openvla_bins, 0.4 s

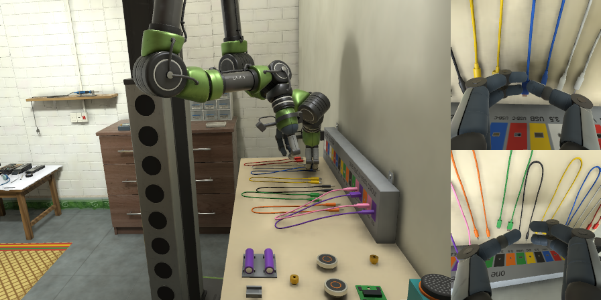R 189 20 1024, 17 88 45, -18 -42 89, 13, tips 0 -16 130, 12 14 130, -12 14 131. L 293 64 1200, 5 96 28, 13 -28 95, 2, tips 0 10 125, 12 -7 130, -12 -11 130. Base. Camera 1225, -5 -96 -27

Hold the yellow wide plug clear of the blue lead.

129 128 128 128 128 128 29 128 127 128 128 130 128 128 130 128 127 126 128 127 128 128 0 128 128 128 128 128 128 128 128 128 128 128 128
